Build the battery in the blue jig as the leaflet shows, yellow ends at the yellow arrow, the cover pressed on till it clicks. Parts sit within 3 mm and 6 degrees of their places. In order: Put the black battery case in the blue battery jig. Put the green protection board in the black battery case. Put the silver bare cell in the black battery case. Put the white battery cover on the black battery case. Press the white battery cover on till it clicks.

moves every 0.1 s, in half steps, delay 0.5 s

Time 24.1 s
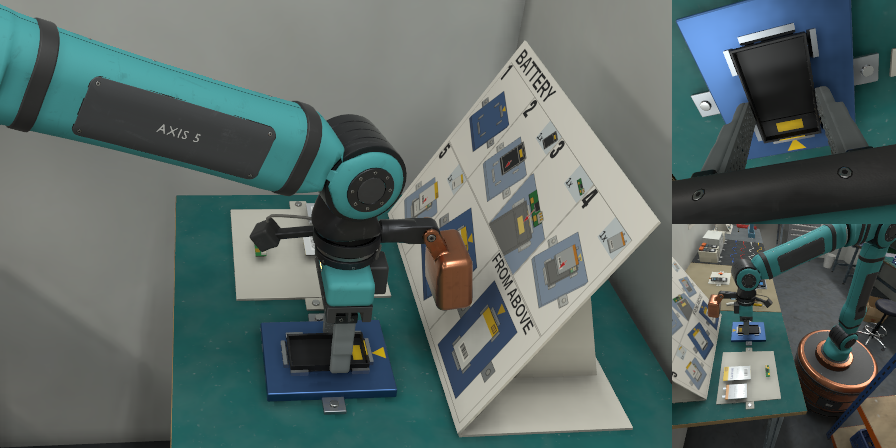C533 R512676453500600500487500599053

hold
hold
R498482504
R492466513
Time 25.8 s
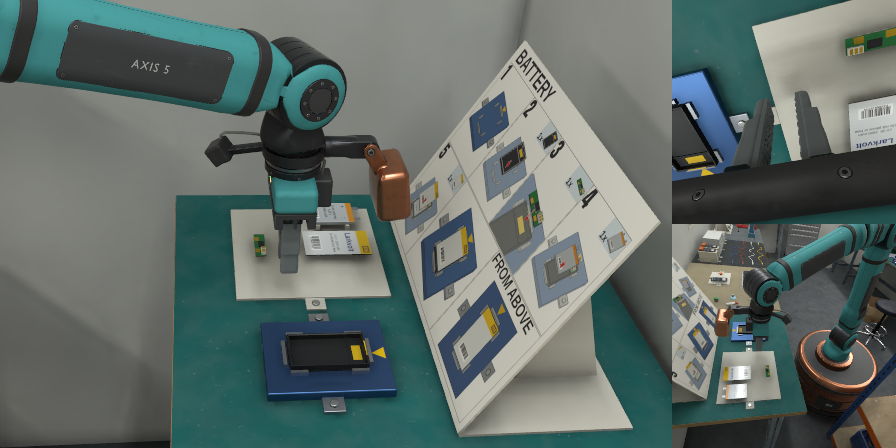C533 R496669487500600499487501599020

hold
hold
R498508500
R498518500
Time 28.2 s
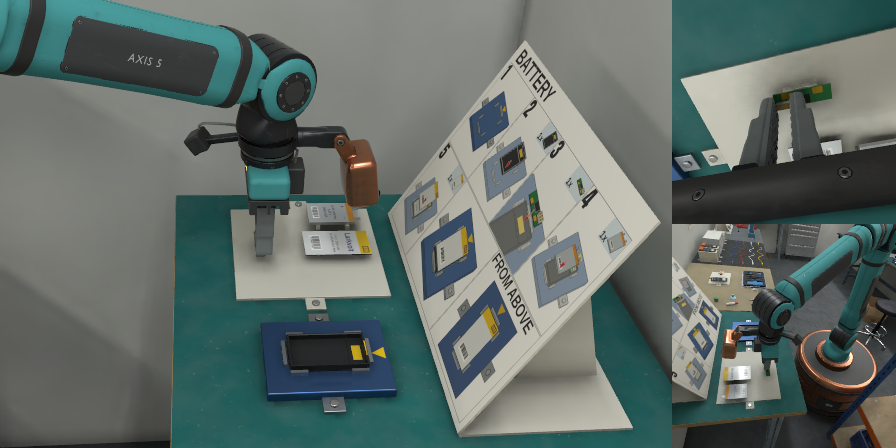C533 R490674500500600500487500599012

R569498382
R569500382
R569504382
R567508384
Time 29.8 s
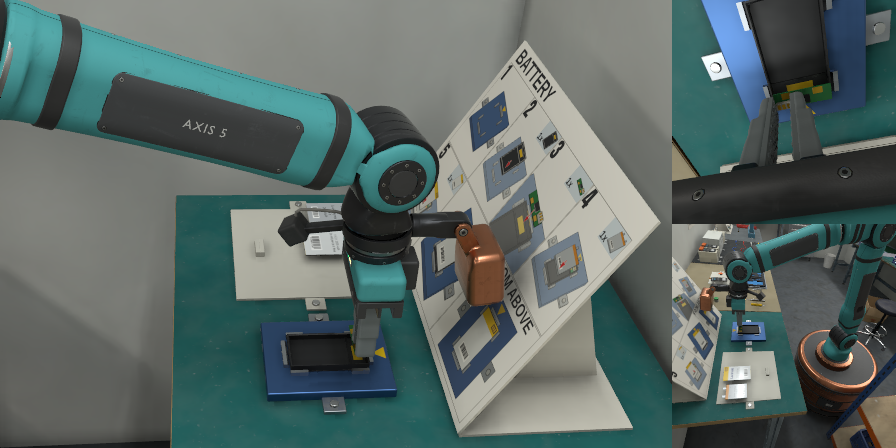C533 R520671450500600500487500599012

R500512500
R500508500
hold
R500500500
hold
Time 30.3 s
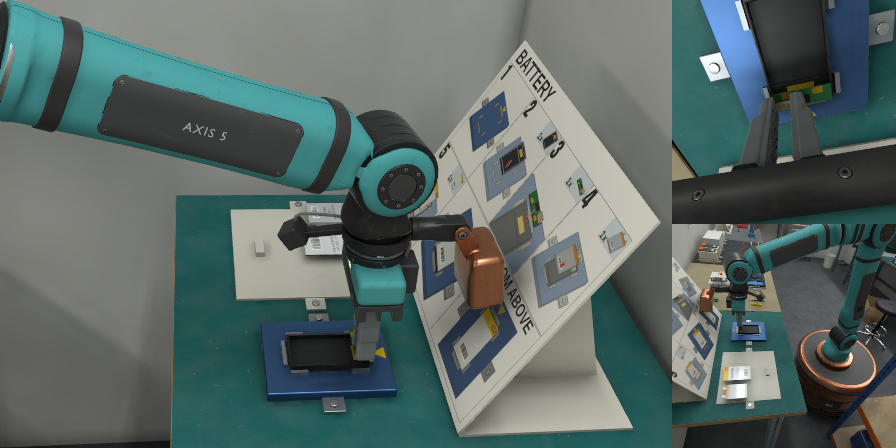C533 R520673450500600500487500599012

hold
R500498500500500500507
hold
hold
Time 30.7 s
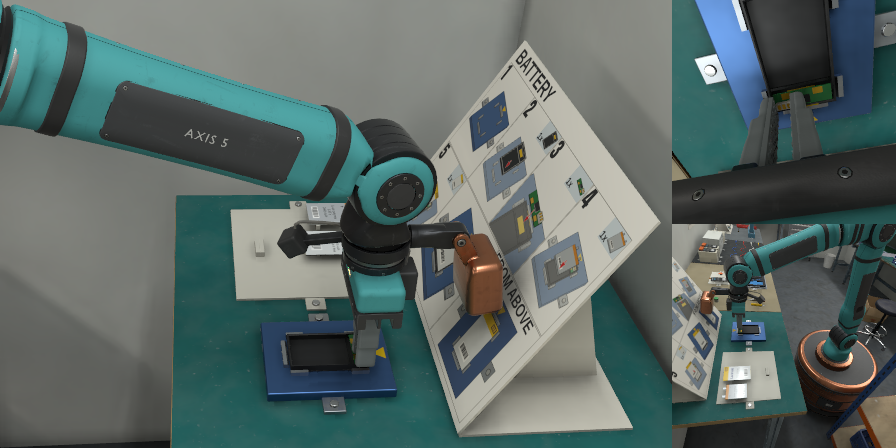C533 R520675450500600500486500599012

hold
hold
hold
R497482504
R496470514500500500536
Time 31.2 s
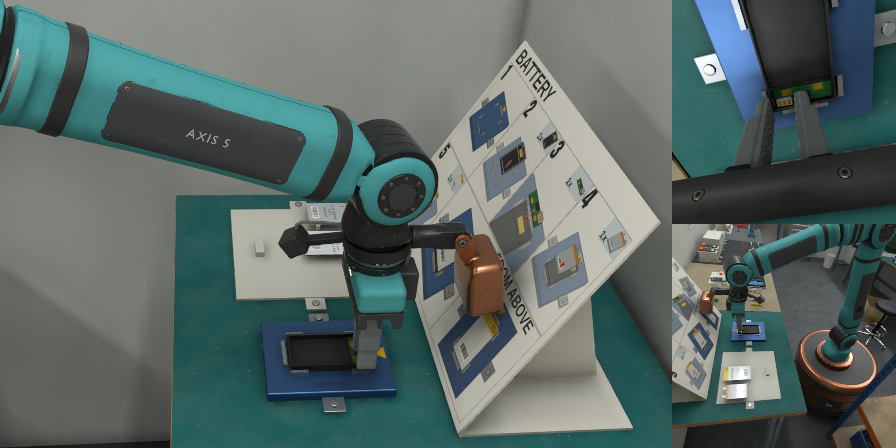C533 R520675450500600500487500599019

R491464551
R486470591
R481478625
R481486639
R479490642
R478494644
R478496644
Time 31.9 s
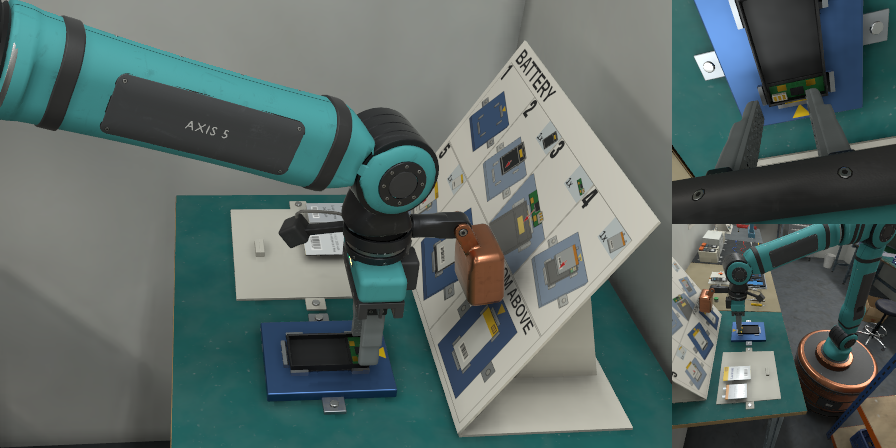C533 R520671452500600500487500599049

R478498644
R478502644
R480506645502502500500
R480510645
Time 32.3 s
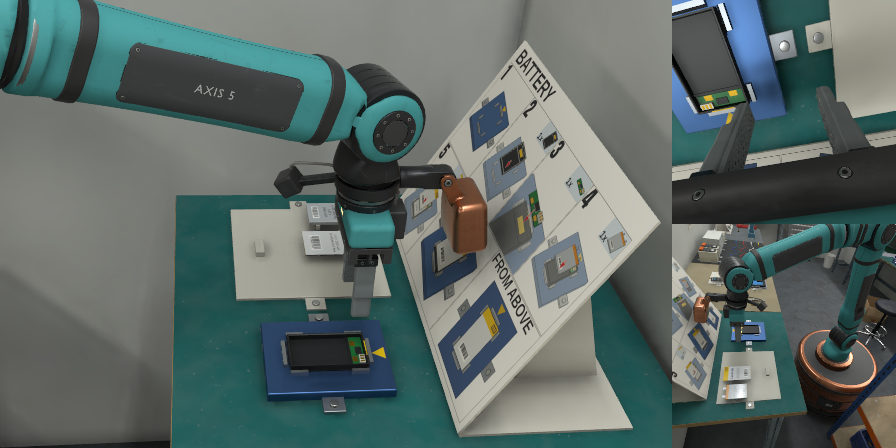C533 R517669472500600500487500599055

R481512641
R483514619
R486514591
R491510553
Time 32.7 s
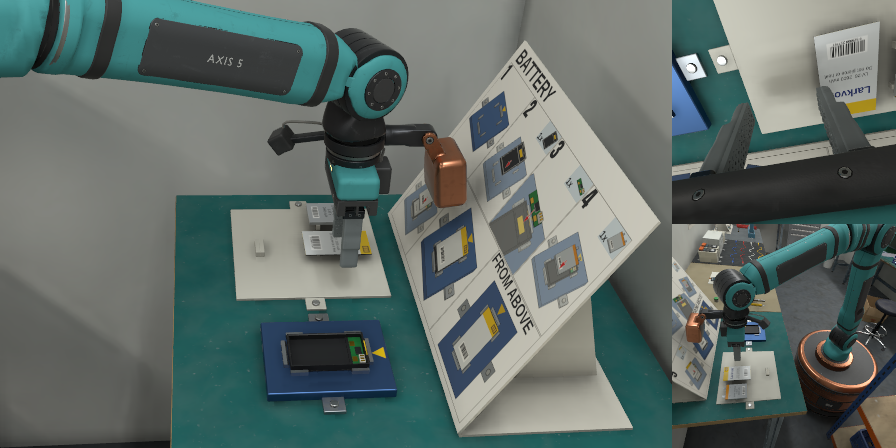C533 R514669495500600500487501599055

R495504526
R497502508500500500500
hold
hold
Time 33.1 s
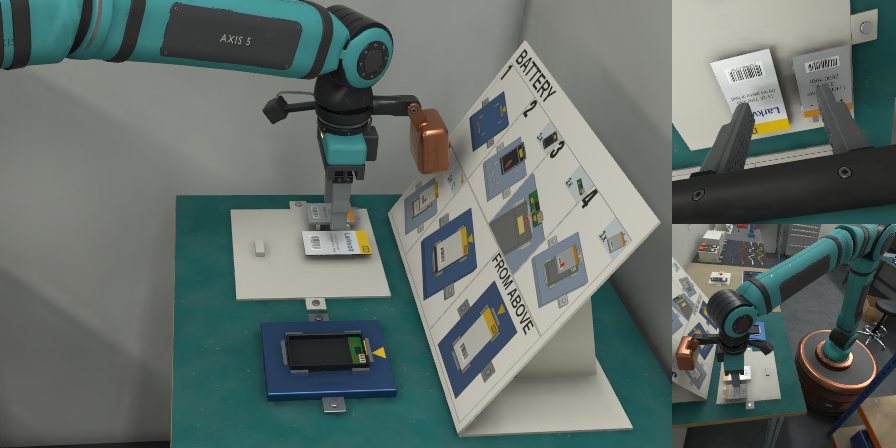C533 R512671518500600500487500599055

hold
R500506500
R500516500
R500520500
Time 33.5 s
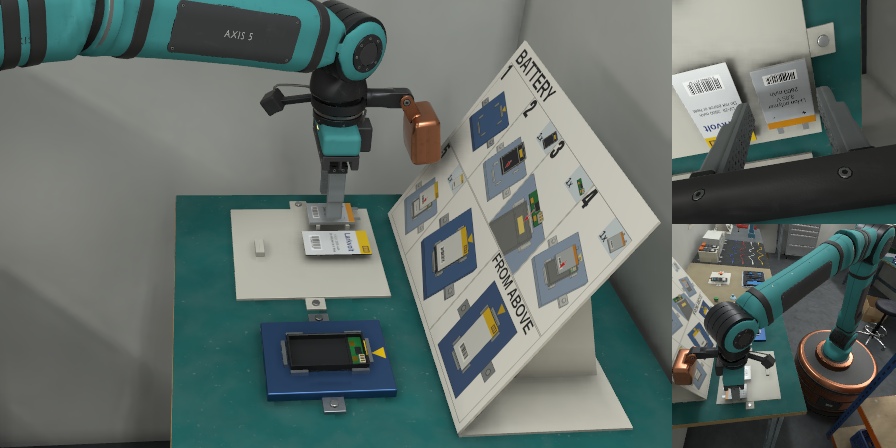C533 R510673525500600500487500599055

R500518498
hold
hold
hold
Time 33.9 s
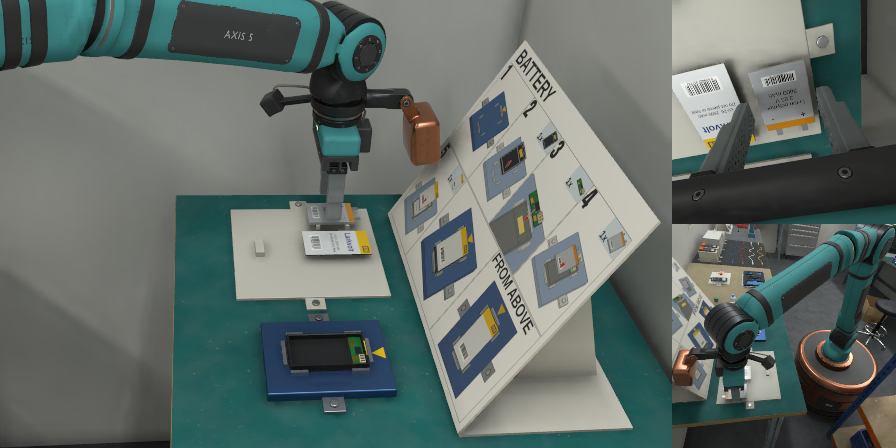C533 R510673525500600500487500599055

hold
R498498498500500502489
hold
hold
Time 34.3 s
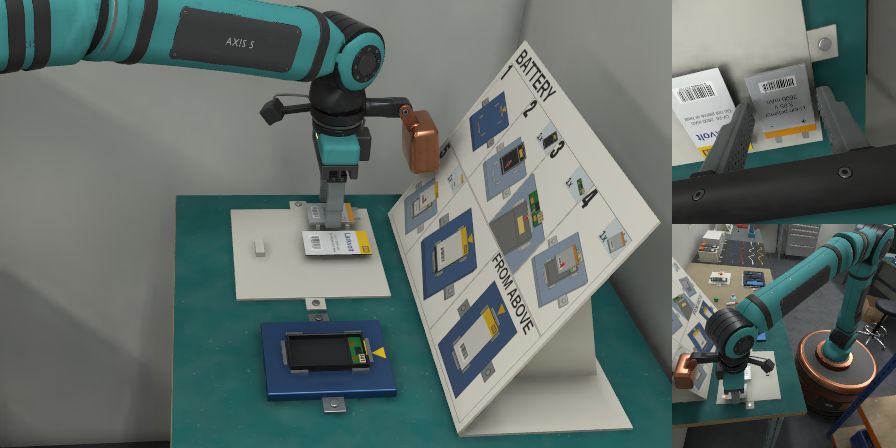C533 R511676525501600500487500599055

hold
hold
hold
R498482498
R499466490
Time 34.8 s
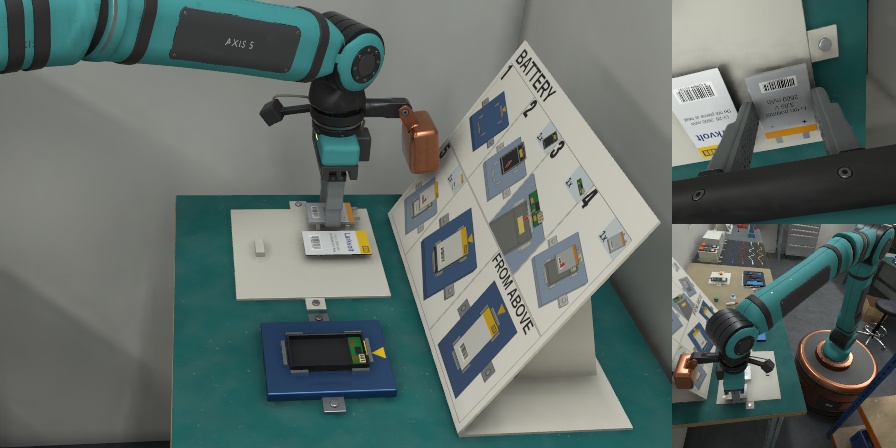C533 R511676525501600500487500599047

R498458453
R497460413
R493470378
R493478364
R494486358500500500500
R494490358
R494494358
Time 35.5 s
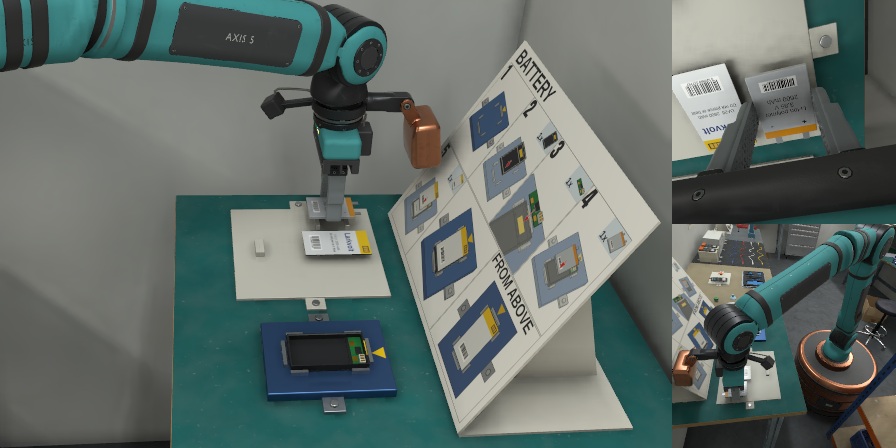C533 R511673523500600499487501599047

R494496358
R494500358
R492500358
R492504358
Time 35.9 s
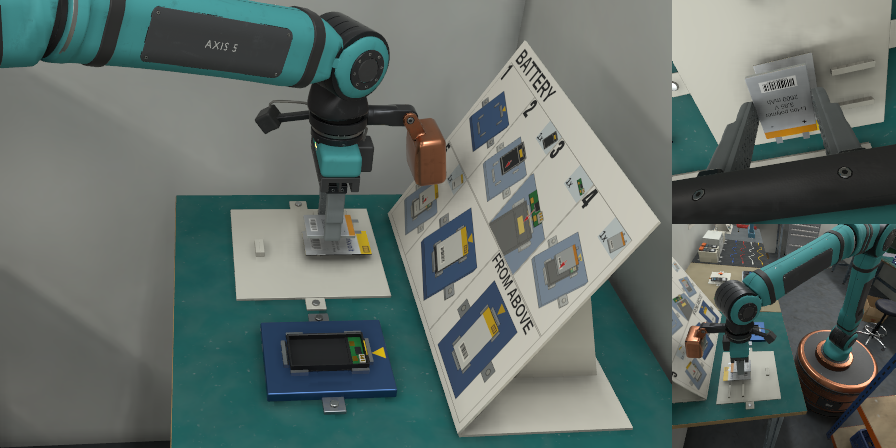C533 R510669504500600500487500599047

R493508362
R493510382
R496510409
R497506443
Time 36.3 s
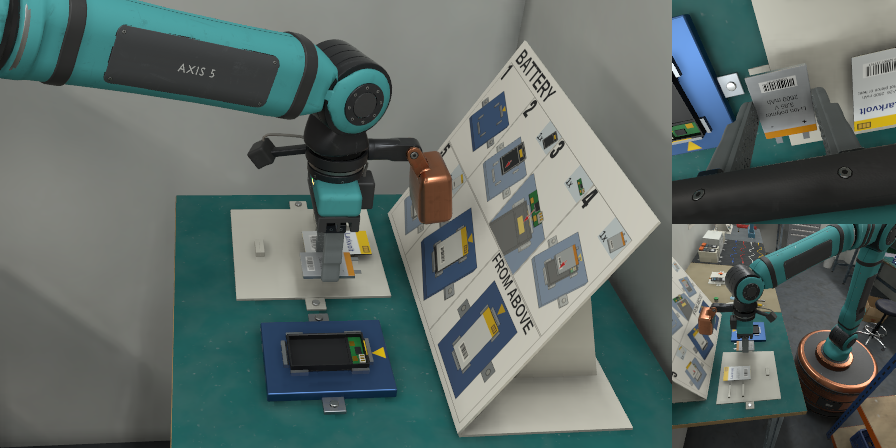C533 R509669481500600500487499599047

hold
hold
hold
hold
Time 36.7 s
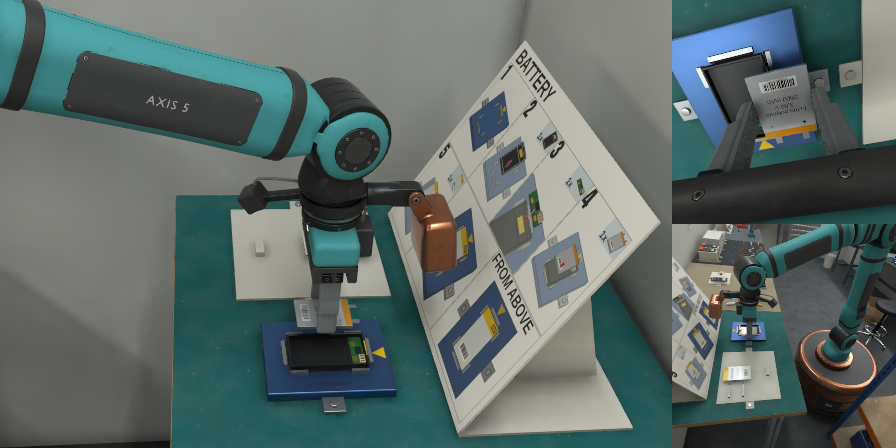C533 R508670460500600501487499599047

R496502499
R496508498
R498514498
R498516500
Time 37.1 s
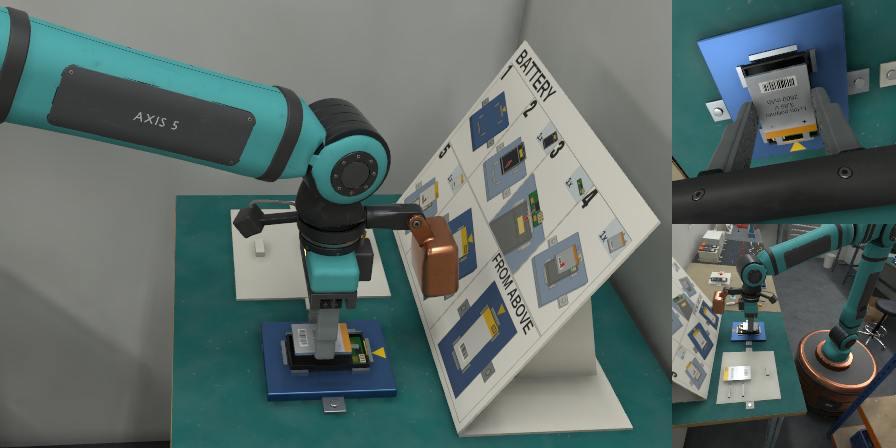C533 R508671453500600500487500599047

R498512500
R496508499
hold
hold
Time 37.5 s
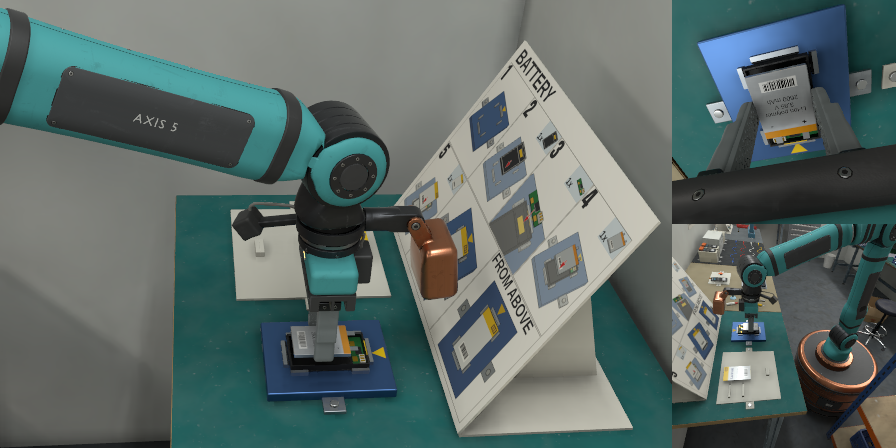C533 R508672452500600500487500599047

hold
R498498500500500500510
R498498500500500500507
hold
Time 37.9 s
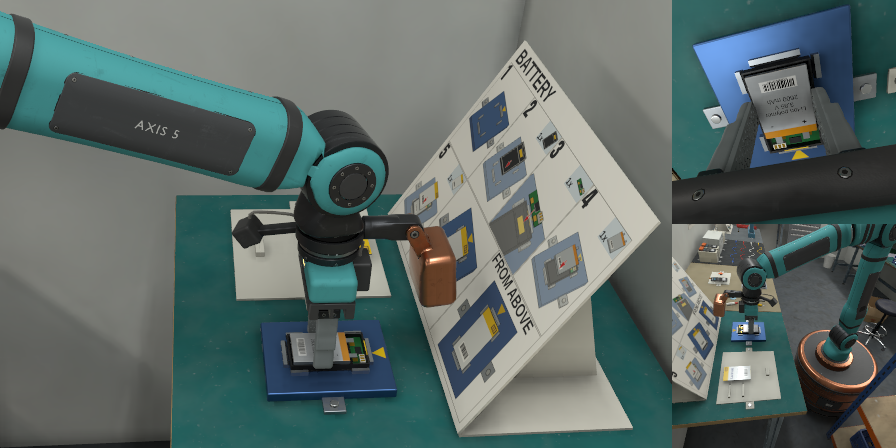C533 R508674452500600500487500599047

hold
hold
hold
R500484502
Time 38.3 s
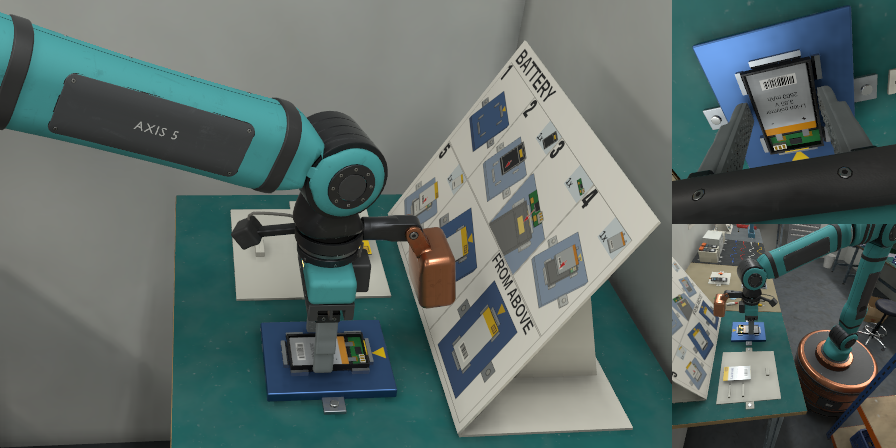C533 R508675452500600500487500599057

R501470510500500500508
R503464543
R506468579
R508476608
R509484622
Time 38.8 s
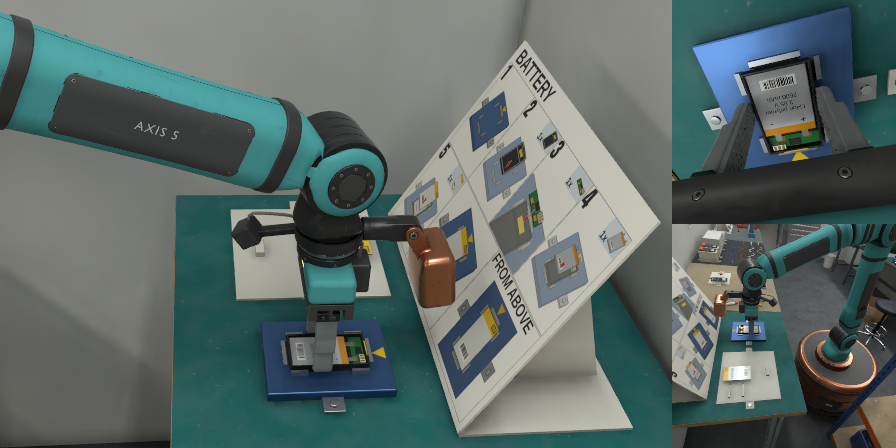C533 R508675452500600500487500599054

R508490626
R510496628
R510500628
R510504628
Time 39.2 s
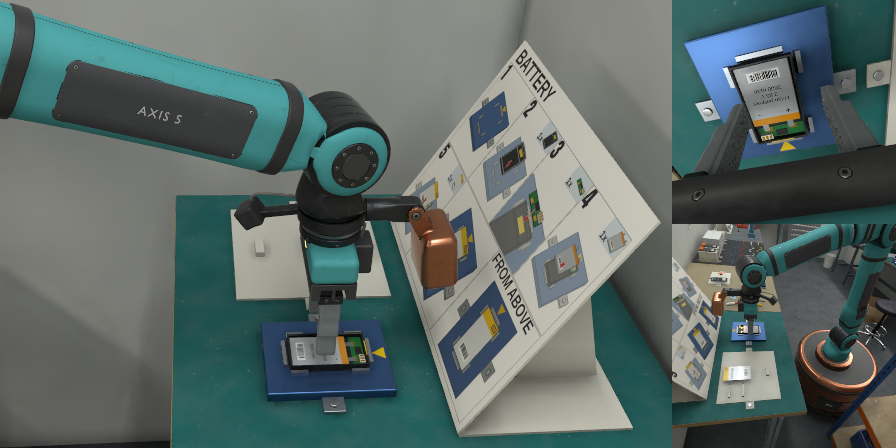C533 R508670457500600500487500599062

R510510628
R508516624
R507520604
R504520579
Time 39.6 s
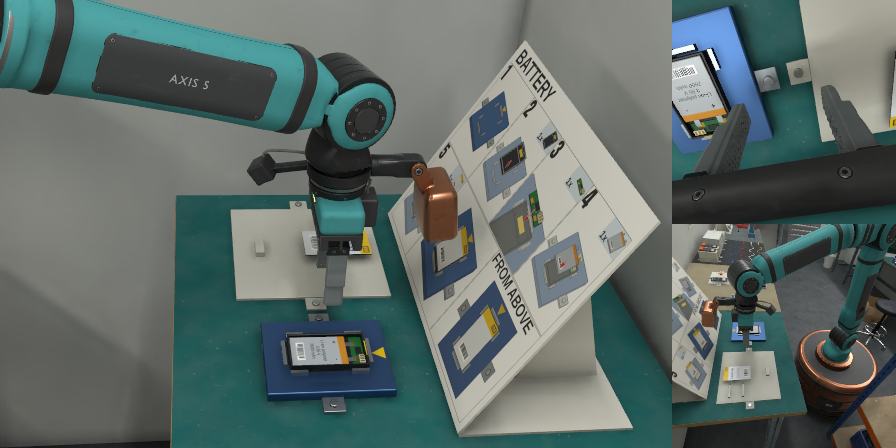C533 R510669477500600499487501599062

R502514547
hold
hold
hold
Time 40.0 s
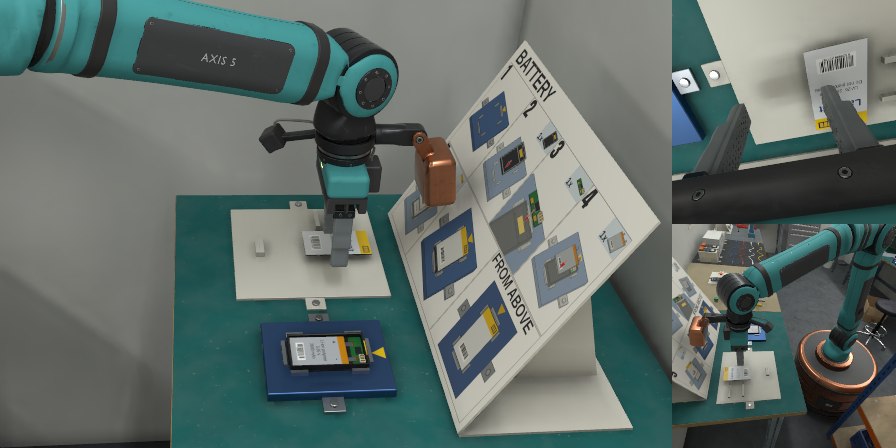C533 R512670498500600499487501599062

hold
R500506500
R500516502
R498520502
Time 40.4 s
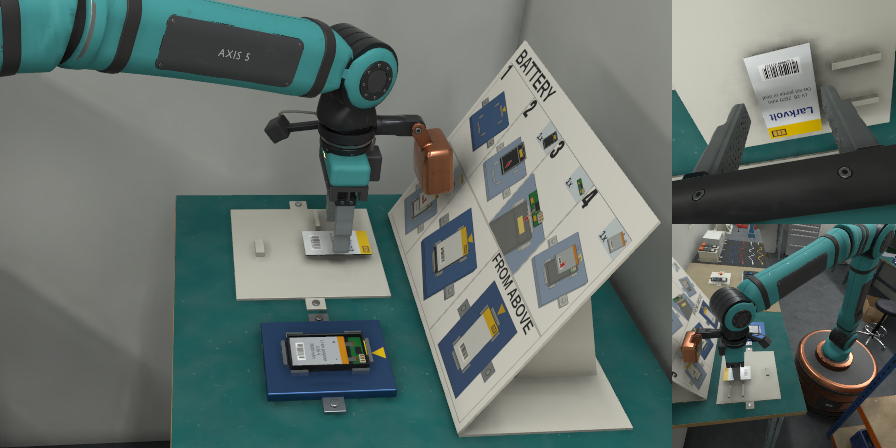C533 R513673508500600499487500599062

R498516500
R498510498
hold
hold
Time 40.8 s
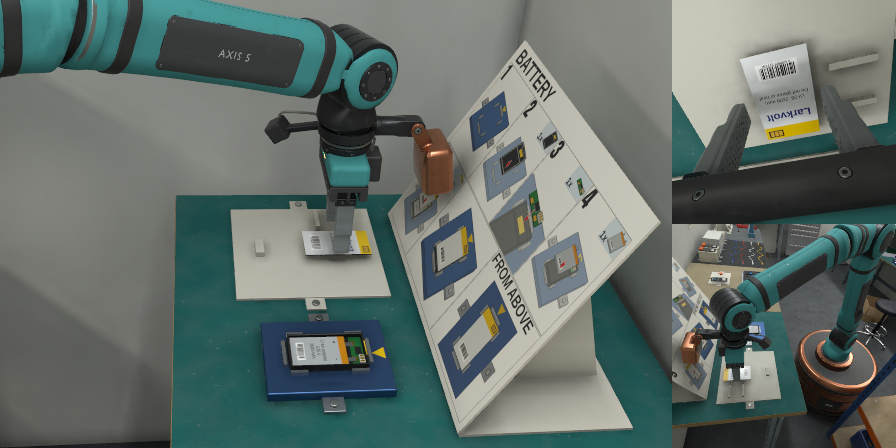C533 R513674508500600500487500599062

R498502498500500502500
R498500498
hold
hold
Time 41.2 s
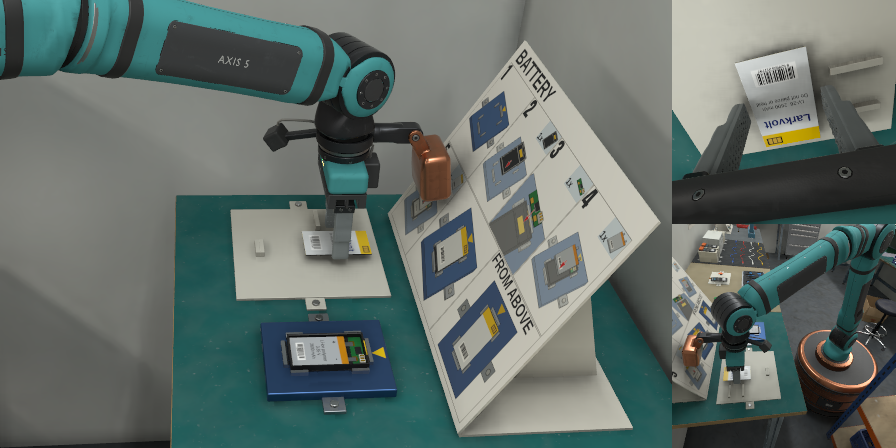C533 R513676508501600500487500599062

hold
R498500498
hold
hold
R498500498499500504488
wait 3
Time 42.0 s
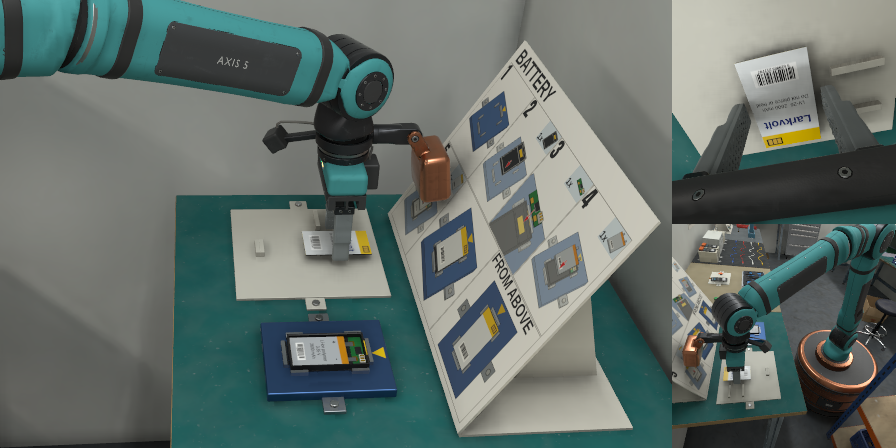C533 R513677508501600500487500599062

R498500498499500504497
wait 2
R498484498
R499468492
R497458461
R496456425
R494464392
R494474378
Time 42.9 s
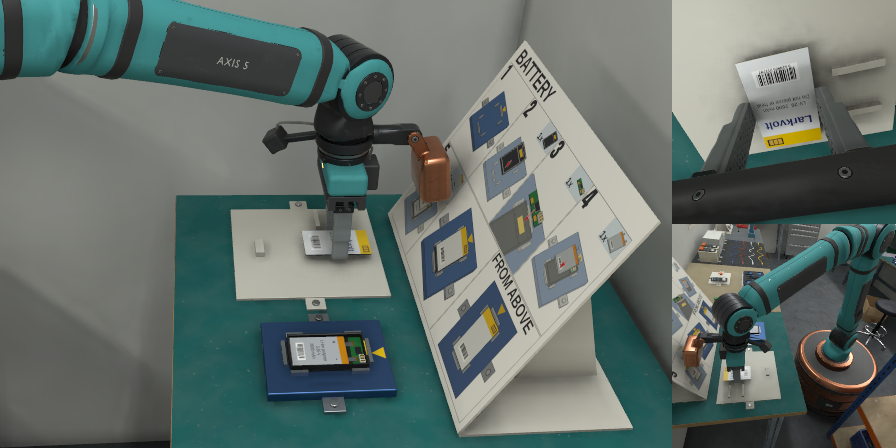C533 R513677508501600500487500599053

R493484372
R491492370
R491496370
R493498370
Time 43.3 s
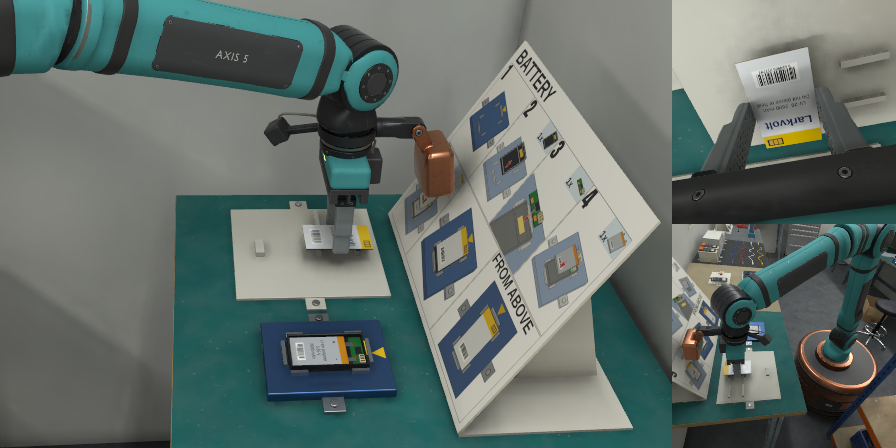C533 R513672504500600500487500599053

R493504370
R492506374
R492510394
R493510418
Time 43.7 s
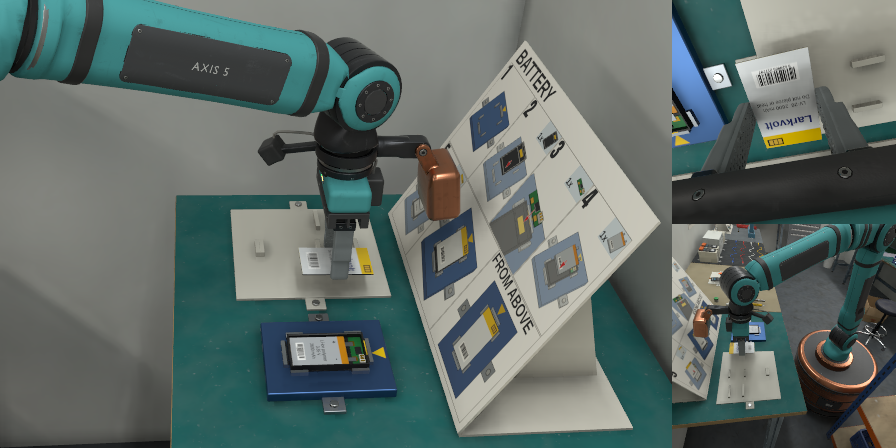C533 R512669484499600500487500599053

R495508449
hold
hold
hold
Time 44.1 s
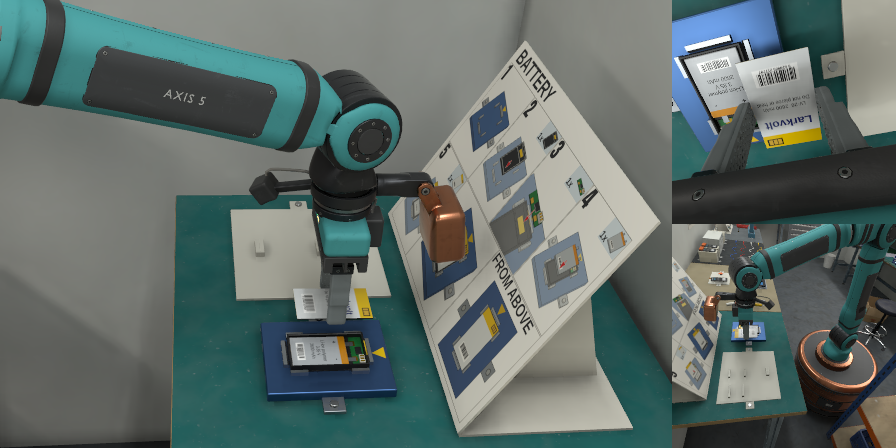C533 R511670464499600501487499599053

hold
R498504500
R498508500
R498514500
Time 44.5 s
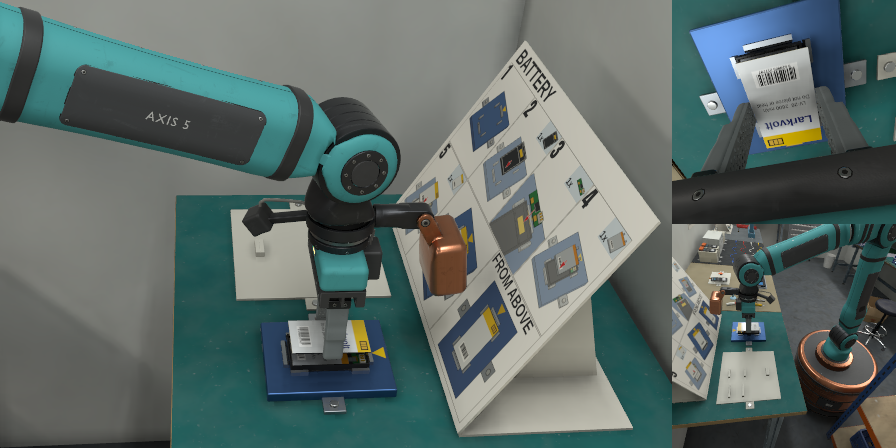C533 R510671453499600500487500599053

R498514500
R498512500
hold
hold
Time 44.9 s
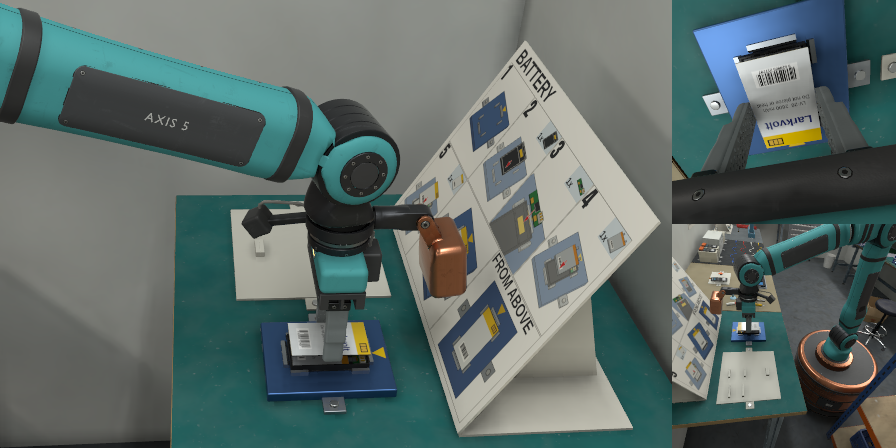C533 R510672453499600500487500599053

hold
hold
hold
R498500500500500500508
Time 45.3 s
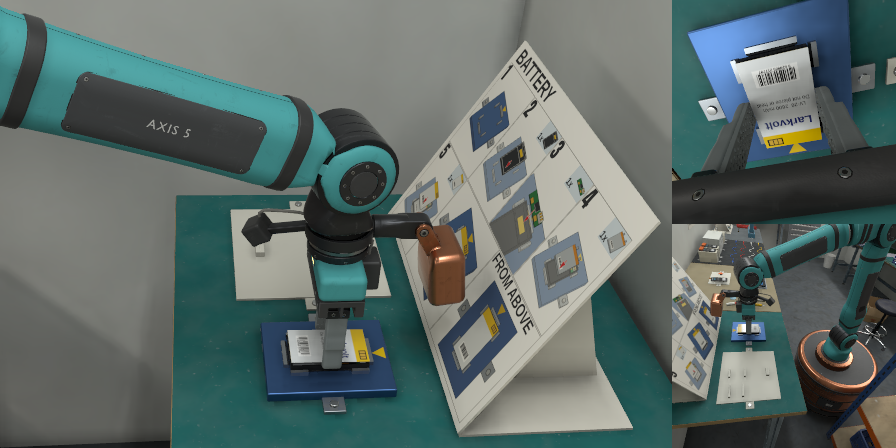C533 R510674453499600500487500599053

hold
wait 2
R498494500
R498488500
R498484500
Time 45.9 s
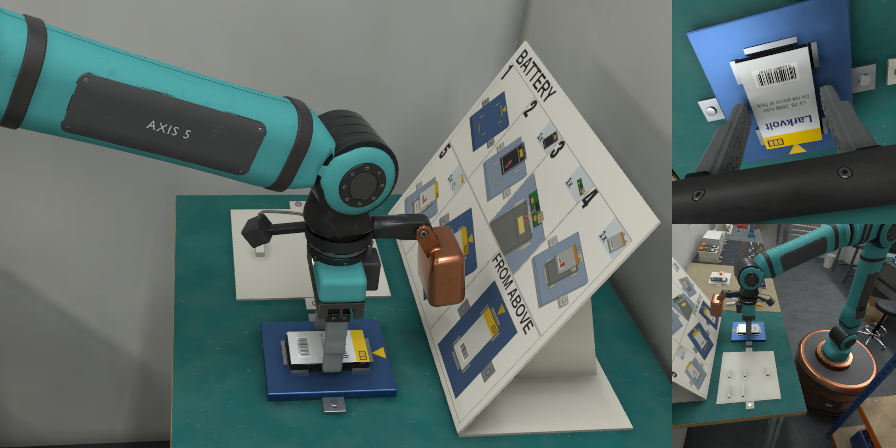C533 R510674453499600500487500599061

hold
R498490500
hold
R498496500500500500473
hold
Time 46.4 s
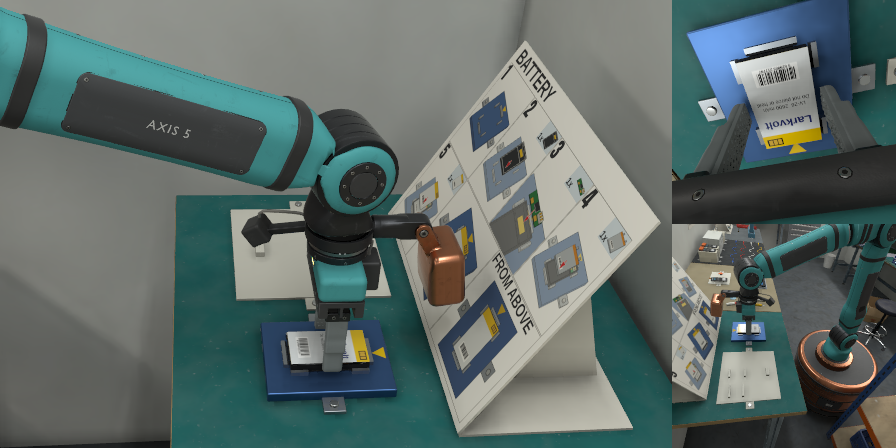C533 R510674453499600500487500599061

hold
hold
hold
R498502500
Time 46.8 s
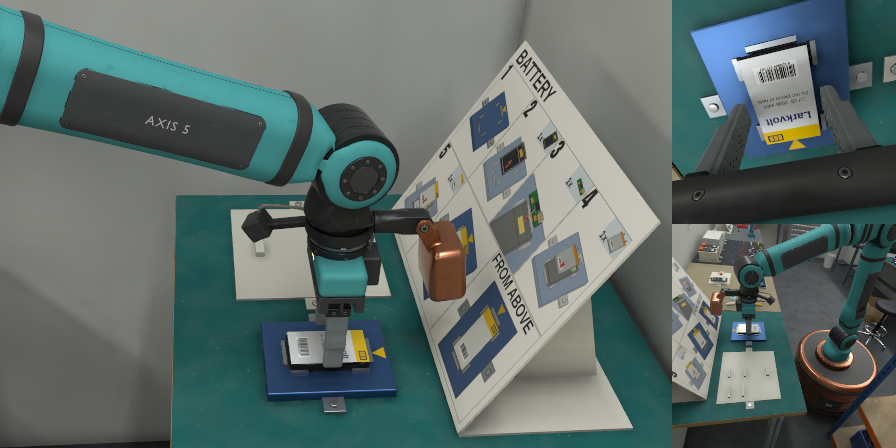C533 R510673453499600500487500599061

R498508500
R498514500
R498516500
R498516500
R498522500
hold
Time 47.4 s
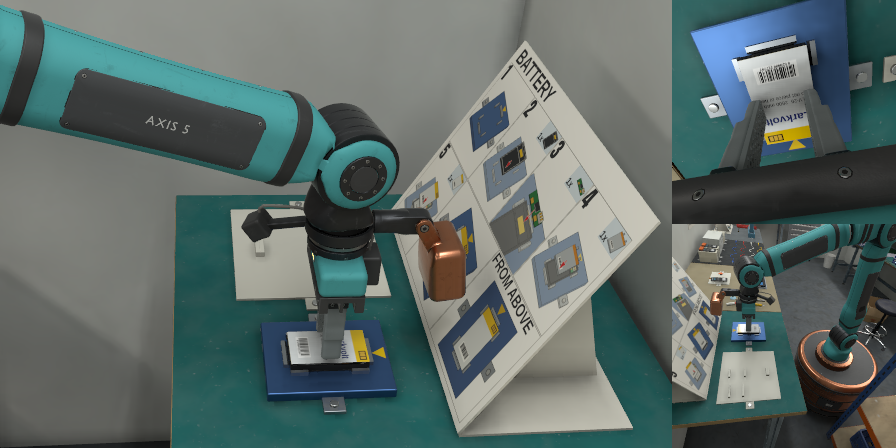C533 R510673453499600500487500599034

hold
hold
R498506500
R500488500
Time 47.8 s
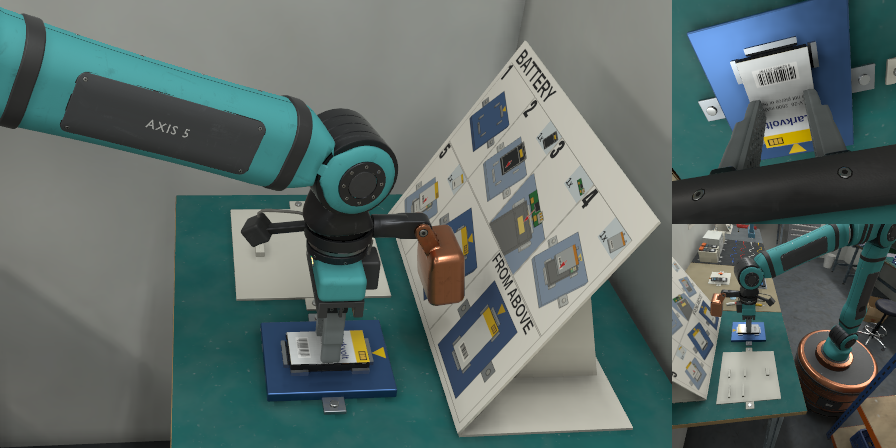C533 R510674453499600500487500599034

R500460500
R500428500500500500540
R498392500500500500540
R498376500500500500540
R498386500500500500524
R498410500
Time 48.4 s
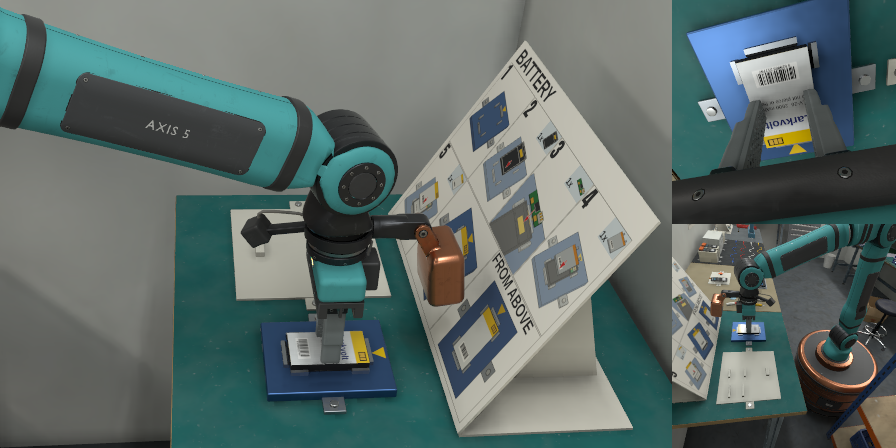C533 R510674453499600500487500599034

R498442500
hold
hold
hold
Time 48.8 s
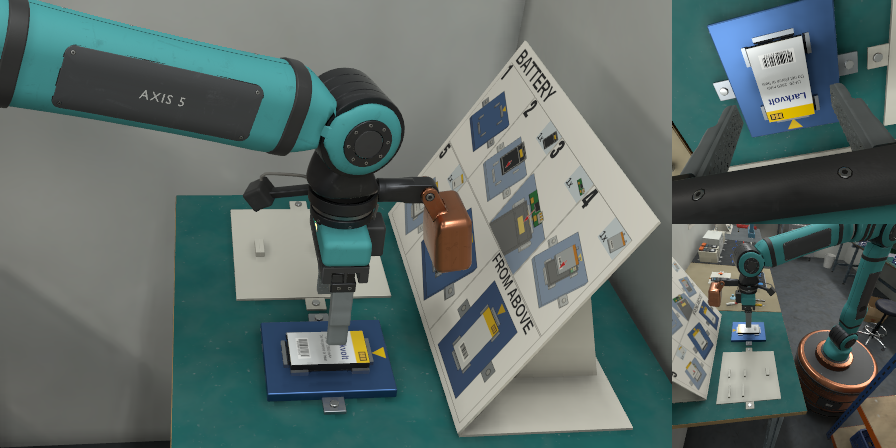C533 R510661453499600500487500599085

hold
hold
hold
hold
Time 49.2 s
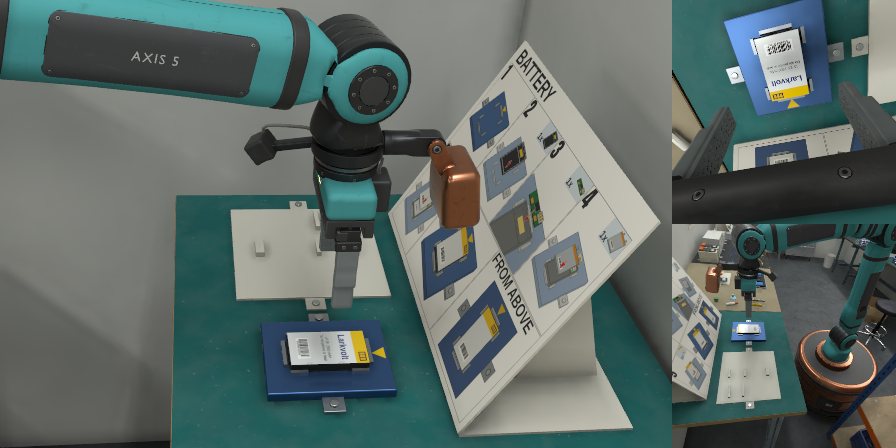C533 R510650453499600500487500599090

hold
hold
hold
hold
